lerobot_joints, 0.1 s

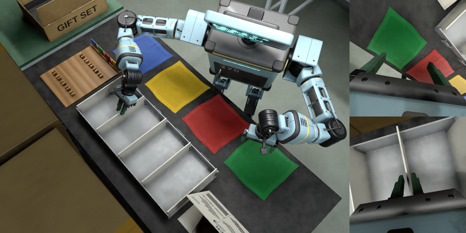R joints 74 86 -54 121 60 -75 66, 463 -481 88, 42 -22 -88, -46 -89 0, 20. L joints 108 35 -61 107 91 -115 70, 469 171 207, 0 0 -100, 0 -100 0, 110. Torso joints 423. Base. Camera 1140 69 1479, -46 -18 -87, -36 93 0
{"right_j1.pos": 74.3, "right_j2.pos": 86.3, "right_j3.pos": -54.2, "right_j4.pos": 121.1, "right_j5.pos": 60.0, "right_j6.pos": -74.5, "right_j7.pos": 65.9, "right_grip.pos": 18, "left_j1.pos": 107.7, "left_j2.pos": 35.0, "left_j3.pos": -61.2, "left_j4.pos": 106.5, "left_j5.pos": 91.1, "left_j6.pos": -115.2, "left_j7.pos": 70.3, "left_grip.pos": 100, "t1.pos": 422.5, "forward.pos": 0.0, "left.pos": 0.0, "turn_left.pos": 0.0}

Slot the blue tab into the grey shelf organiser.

{"right_j1.pos": 76.4, "right_j2.pos": 88.7, "right_j3.pos": -51.6, "right_j4.pos": 121.6, "right_j5.pos": 65.1, "right_j6.pos": -76.6, "right_j7.pos": 62.2, "right_grip.pos": 23, "left_j1.pos": 107.7, "left_j2.pos": 35.1, "left_j3.pos": -61.2, "left_j4.pos": 106.6, "left_j5.pos": 91.1, "left_j6.pos": -115.2, "left_j7.pos": 70.3, "left_grip.pos": 100, "t1.pos": 422.6, "forward.pos": 0.0, "left.pos": 0.2, "turn_left.pos": 0.0}
